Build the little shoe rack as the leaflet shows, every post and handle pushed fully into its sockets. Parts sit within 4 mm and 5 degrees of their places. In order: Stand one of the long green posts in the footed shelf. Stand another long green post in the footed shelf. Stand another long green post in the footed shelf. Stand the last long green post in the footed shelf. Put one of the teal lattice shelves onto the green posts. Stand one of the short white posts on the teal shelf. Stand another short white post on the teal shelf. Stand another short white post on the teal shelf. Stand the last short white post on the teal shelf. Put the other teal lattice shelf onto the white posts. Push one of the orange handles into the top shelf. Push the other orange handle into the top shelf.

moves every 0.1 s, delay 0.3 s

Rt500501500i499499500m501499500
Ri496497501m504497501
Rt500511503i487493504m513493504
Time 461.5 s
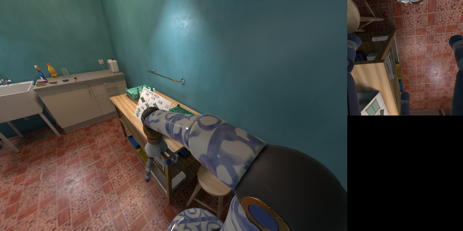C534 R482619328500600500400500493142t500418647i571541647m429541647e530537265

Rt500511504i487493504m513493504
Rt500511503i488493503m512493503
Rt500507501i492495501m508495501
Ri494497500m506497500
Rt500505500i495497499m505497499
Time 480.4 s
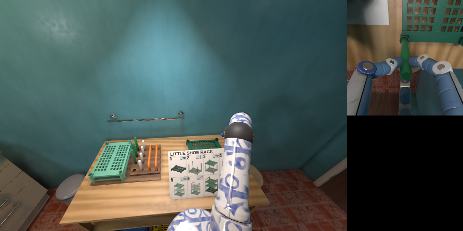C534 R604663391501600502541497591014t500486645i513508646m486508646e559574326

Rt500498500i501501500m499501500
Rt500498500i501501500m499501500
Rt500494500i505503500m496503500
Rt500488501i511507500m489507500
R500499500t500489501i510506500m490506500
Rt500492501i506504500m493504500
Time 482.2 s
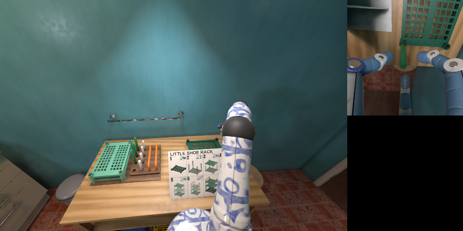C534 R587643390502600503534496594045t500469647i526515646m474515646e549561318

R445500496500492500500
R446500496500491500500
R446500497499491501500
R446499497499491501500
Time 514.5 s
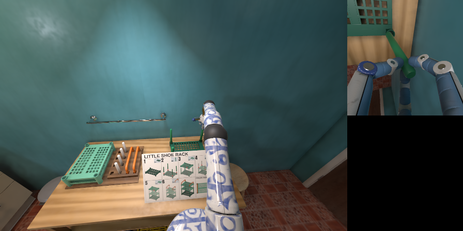C534 R562654434506595530537470588012t500489645i513507645m486508646e542584335

hold
R500502500502500499500
R500505499504500499500
R500505499505500499500
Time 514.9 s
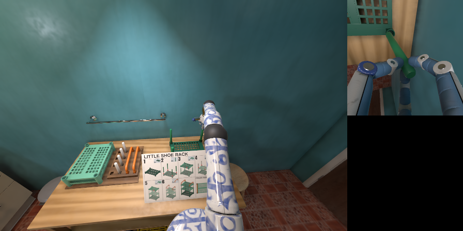C534 R562654434506595530537470588012t500489645i513507645m486508646e542584335

R500506498504500499500t499512493m532489476
R500507499503500499500
R500510499
R500511500
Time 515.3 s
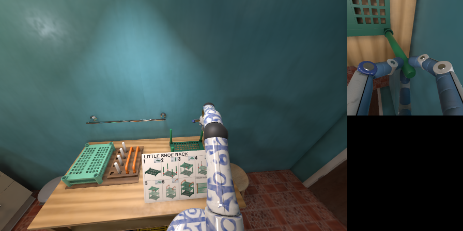C534 R562656434507593536536464586012t500489645i513507645m486508646e540580333

R500511500
R500510500
R500509500t499511494i469490478
R500506500
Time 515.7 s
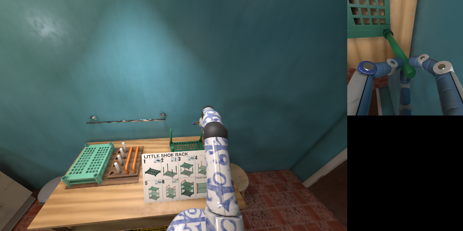C534 R562661433508593537536463586012t500488645i513507645m486508646e540580333

hold
hold
R500503500499500500500t500508497i475491485m526491484
Rt500503499i491497496m510497496
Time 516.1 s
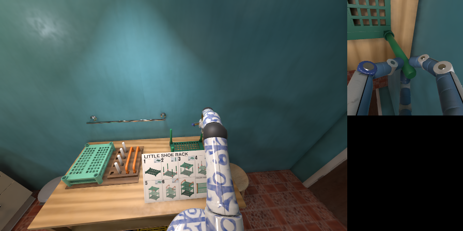C534 R562662434508592537536462585012t500489644i513508645m486508645e540581334

R500502500t500499500i500500501m500500501
Ri501500500m499500500
R500502500t500498500i501500500m499500500
Rt500497500i501501499m499501499
Rt500492500i504503499m496503499
Rt500486501i510507500m489506500
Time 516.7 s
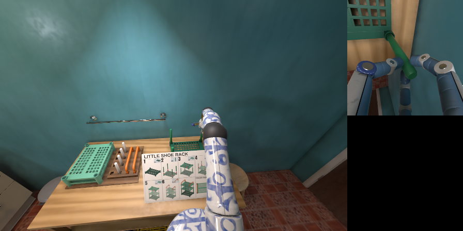C534 R562663433508593537536463586016t500488645i515509646m484509646e540581334

Ri509505501m491505501
R500499500t500492502m495503501
Rt500496501
hold
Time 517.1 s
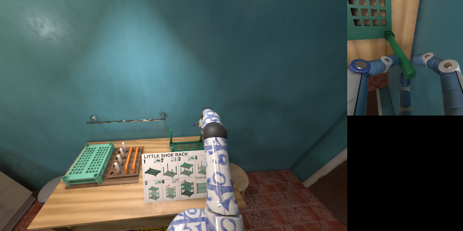C534 R562663433508593537536463586037t500475645i523514646m476514646e540581334

R500492500
R500482500t500499500m499500500
R497472498
R492466496
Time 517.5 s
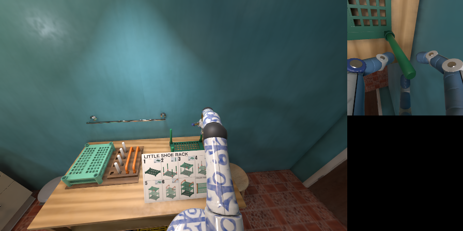C534 R562662433508593537536463586042t500471646i525514647m475515647e540581334

R480469490499495499500
R466479484498488498500
R456489479497484497500
R451496477497484497500
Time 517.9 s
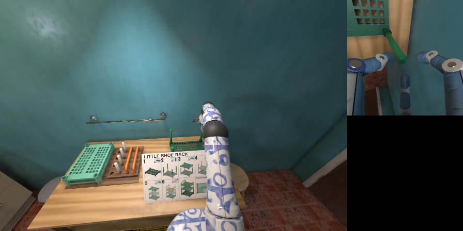C534 R558649431507593537533463587043t500471647i525514647m474515647e538574330

R449499477498484497500
R449500476498484497500
R449501476498484497500
R449501477498485497500
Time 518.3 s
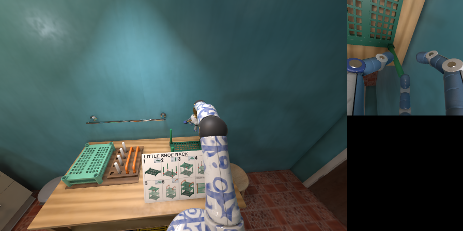C534 R537646422503593536510464593043t500471647i525514647m474515647e530564322

R450501477498485497500
R450500476498484497500
R449500476498484497500
R449500477499484497500
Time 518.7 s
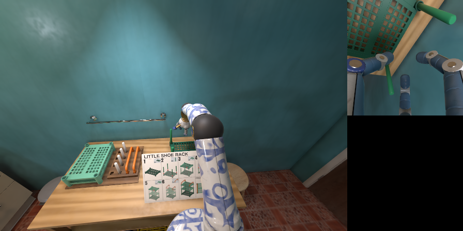C534 R515647412500594534487466593043t500471647i525514647m474515647e523558315

R449500477499484497500
R450501476499485497500
R450501477500485497500
R450500477500484497500
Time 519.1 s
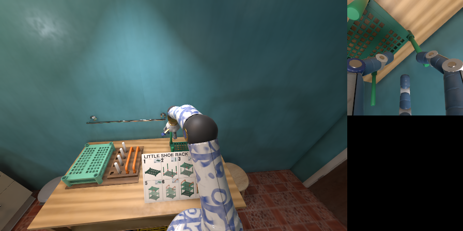C534 R493647402496595532463469588043t500471647i525514647m474515647e517555310

R450500477500484497500
R449500476501484497500
R449501476501484497500
R449501476501484497500
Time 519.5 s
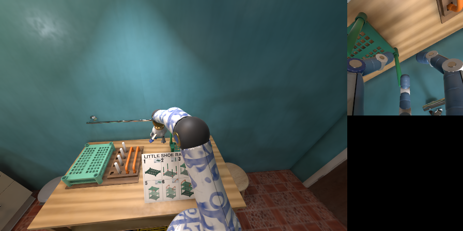C534 R468647391493595531440471575043t500471647i525514647m474515647e510555306

R450502477501485497500
R450504477502485497500
R450507476502484497500
R451510476502484498500
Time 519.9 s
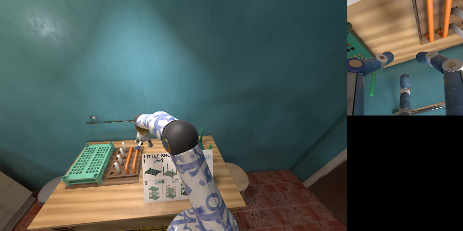C534 R449648383491595531425473560043t500471647i525514647m474515647e501557304

R451512478502484498500
R451514478502484498500
R452516478503484498500
R452515477503484498500
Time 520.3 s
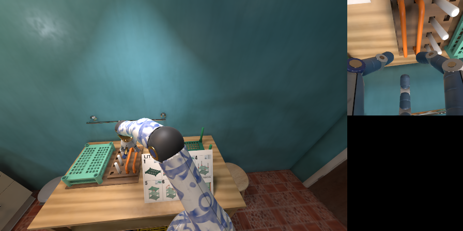C534 R427651373488594531412476540043t500471647i525514647m474515647e492562303

R452515477503484499500
R452517478503484499500
R453519478503485499500
R453520478503485499500
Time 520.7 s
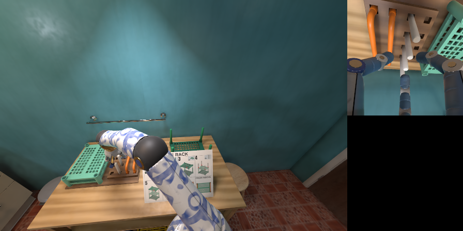C534 R406658363484594531404478517043t500471647i525514647m474515647e481571302

R455522479503485500500
R457524480503486500500
R467522484503488500500
R479518490503491500500
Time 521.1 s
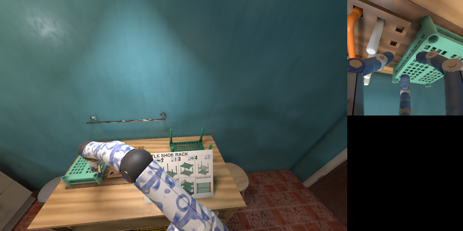C534 R386667354479593530402480494043t500471647i525514647m474515647e469585301

R490511496502495501500
R496505499
hold
hold
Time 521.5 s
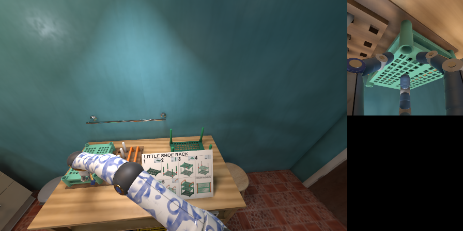C534 R376675349476592530404481480043t500471647i525514647m474515647e463596299

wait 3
R501499500
hold
R500499500
hold
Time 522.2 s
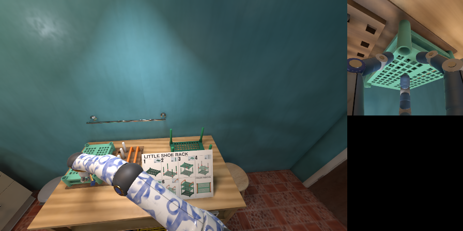C534 R375675349475592530404481480043t500471647i525514647m474515647e463596299

hold
R501506500
R502513500
R502517500
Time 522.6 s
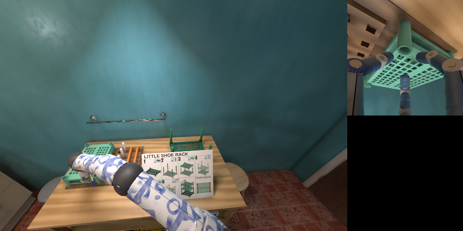C534 R375675349475592530404481480043t500471647i525514647m474515647e463596299

R502517499
R500516499
R500513500
R500508500
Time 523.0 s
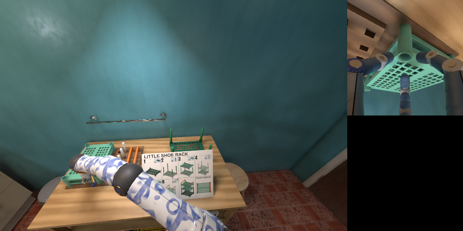C534 R376681349475592530404481480043t500471647i525514647m474515647e463598299

hold
hold
hold
Rt500505500i495497500m505497500
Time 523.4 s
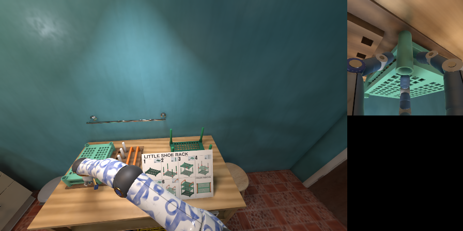C534 R376685349475592530404481480043t500471647i525514647m474515647e462601299

Rt500511500i490494500m510494500
Rt500509500i493496500m508495500
Rt500507497i490494496m509495496
Rt500515492i481489488m520488488
Rt500524486i470483478m530482478
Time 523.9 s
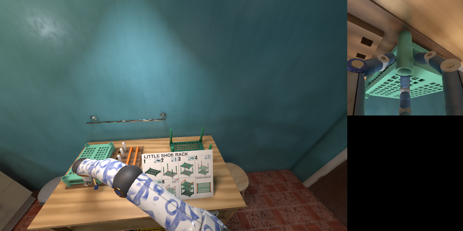C534 R376685349475592530404481480030t500477647i519511647m479512647e462601299

Rt500523488i472484481m528483481
Rt500518491i477488486m523486486
Rt500521489i474486483m526484483
Rt500523487i471485480m529483479
Rt500524486i470484478m530482478
R501496500501500501500
R501489500502500502500t500524487i470484479
R501484500503500503500m530481478
R501481499504500503500
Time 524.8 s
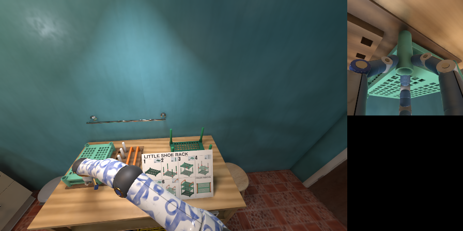C534 R376685349475592530404480480024t500480645i517509645m482511646e463600299

R504479497504501503500t500520490i475483483m530484480
R508477495502502502500t500523487i474481480m534483475
R512474493501503501500t500523488m535484475
R516469490501504500500i474480480
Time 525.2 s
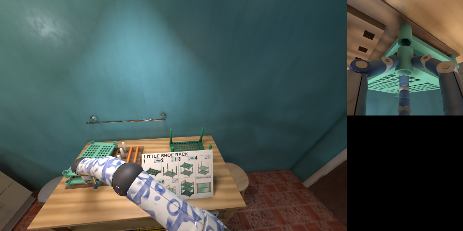C534 R376679349472590534405478479024t500481645i514512645m479509647e465591297

R521463487500506500500
R526459485500507500500
R530458485501509500500
R533458486501511499500
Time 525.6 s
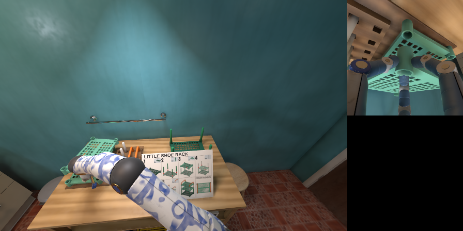C534 R382667345472589537404477483024t500481645i515511645m480510647e470577292

R536459487500512499500
R539460490500514500500
R541462492500515500500
R543465495500516499500i475480480m535483474
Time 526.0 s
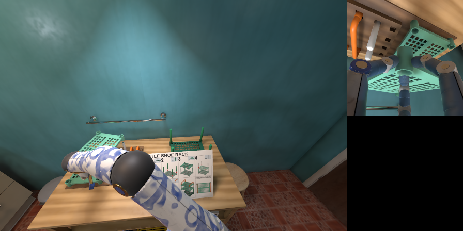C534 R395649339477589540403477497024t500481645i515511645m480510647e481560284

R544468498500517499500
R546471503501519499500
R548474508501519499500
R549478512500519499500
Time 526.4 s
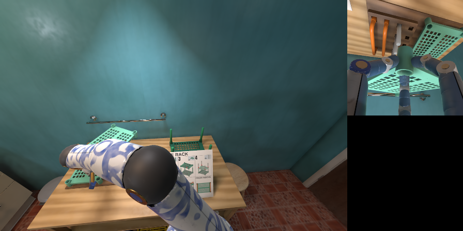C534 R413634336486589543404476518024t500481645i515511645m480510647e494549277

R550482517500520499500
R549486521501520499500
R549491525501519499500
R548496528500519499500
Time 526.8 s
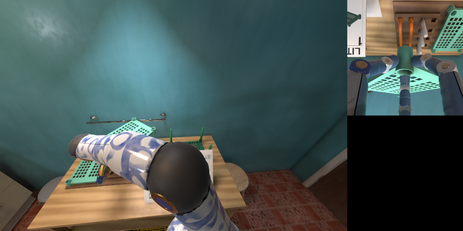C534 R434623340498589545413476543024t500480645i516510645m481511646e505543273

R546499531501519499500
R545503532501518499500
R543507532501517499500
R542511533501517499500
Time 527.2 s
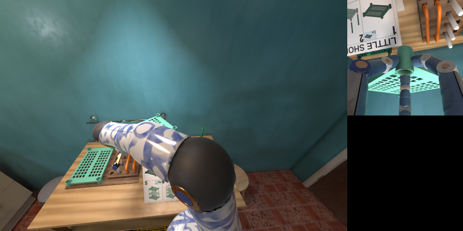C534 R455620350511589543428477566024t500480645i516510645m481511646e510542275

R541515534501517499500
R539518533501517499500e488509517
R537520531501516499500
R534523528501514499500
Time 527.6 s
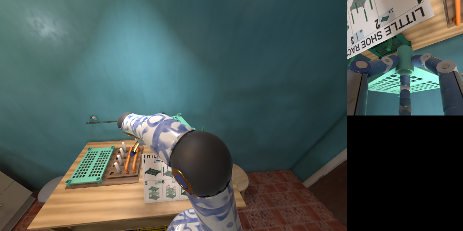C534 R474624364522589539447477582024t500480645i516510645m482511646e509543281

R530523524501513499500
R524521518502511500500
R519517513502508500500
R514513509501506499500
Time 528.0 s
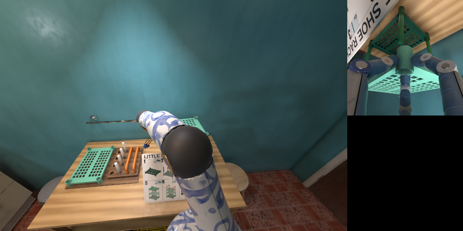C534 R490634377531589532468478592024t500480645i516510645m482511646e504548290

R509509505501504499500t499522488i474481481m534482473
R504504502501502499500
hold
hold
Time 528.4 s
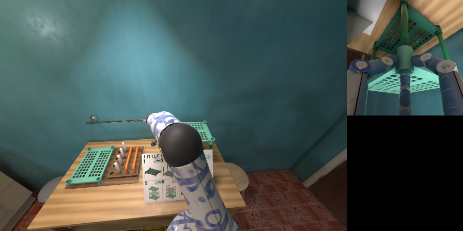C534 R498641382535589529479478595024t500480645i516510645m482511646e502551295

hold
R499502499501499499500
R499506499501498498500
R499508500500498498500
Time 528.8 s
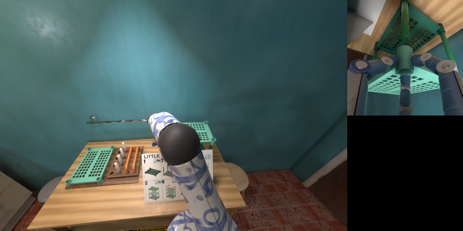C534 R498642382535589529480477595024t500480645i517509645m482511646e502551295

R499507500500498499500
R499507499500498499500
R499506499500498499500
R499504500t499522488i473483481m533481473
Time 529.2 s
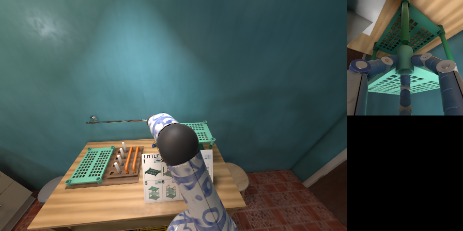C534 R498645382535589529477478595024t500480645i517509645m482511646e501552295

R500501500501499499500
hold
hold
R501501501500500500500
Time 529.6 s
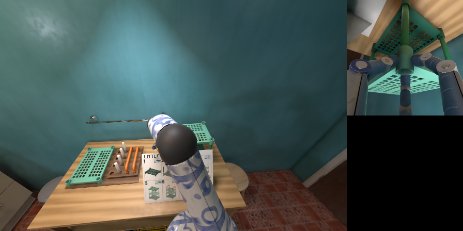C534 R498647382535589530475478594024t500480645i517509645m482511646e501552296

R502503502500500501500
R502504501
R501505500
R500506500
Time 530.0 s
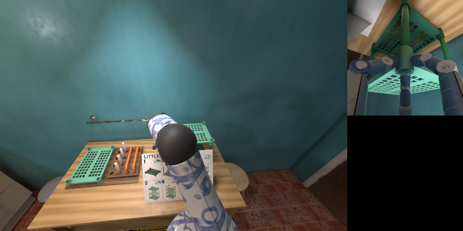C534 R498648382534589530475478594024t500480645i516510645m482511646e501552296

R500507500
R500507500
R499507500
R499508500
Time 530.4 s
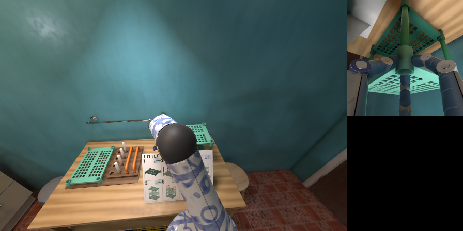C534 R498650382534589530475478594024t500480645i516510645m482511646e501553297

R500507500
R501504500
hold
R500502500
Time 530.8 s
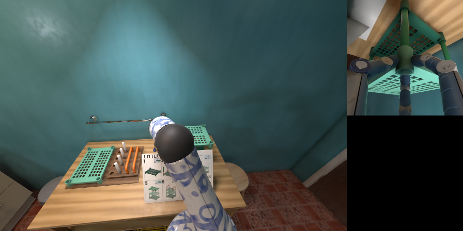C534 R498654382534589530475478594024t500480645i516510645m482511646e499554298

hold
R500502500500500500500t499517492i479486488m526484481
Rt500506498i492495497m510494495
R501501500t500499500i501500500m500501500
R501500500t500499500i501500500m500501500
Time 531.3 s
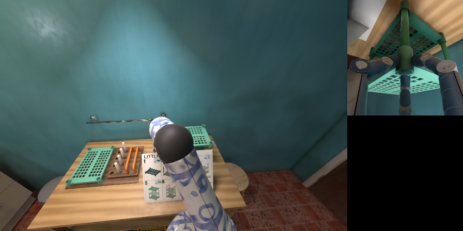C534 R498654382534589530475478594024t500480645i516510645m482511646e499554298

Rt500498500i502500500m499501500
Rt500498500i502500500
R500500500t500494500i506503500m495503499
Rt500489501i510506501m492504500
Rt500491501m493504500
